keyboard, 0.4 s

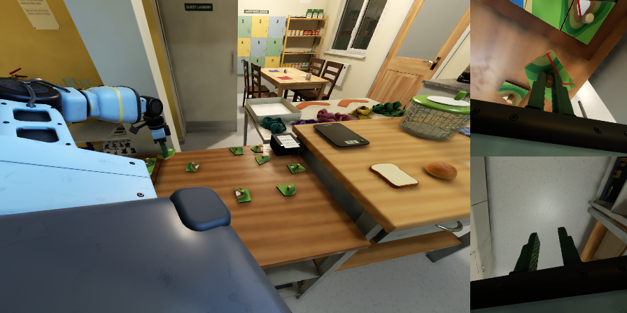R 427 272 -237, 0 100 0, -56 0 83, 30. L -326 423 593, 0 100 0, -40 0 92, 12. Base. Head 56 38. Camera 513, 0 61 79, 100 0 0

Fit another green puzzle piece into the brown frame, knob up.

L> a84 f1 s39 e38 x12
